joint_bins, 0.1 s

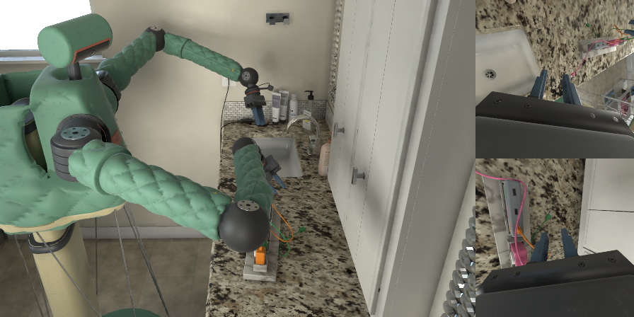R joints 86 44 -99 128 -136 78 -3, 696 -96 201, 57 4 -82, 82 5 57, 26. L joints 111 70 -123 110 -59 49 -13, 723 351 249, 14 -58 -80, -64 -68 37, 30. Torso joints 818. Base. Camera 372 -1354 1074, 12 86 -50, 99 -15 -2

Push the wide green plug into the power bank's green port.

126 130 132 124 135 122 138 60 126 129 133 128 127 131 130 69 123 128 128 128
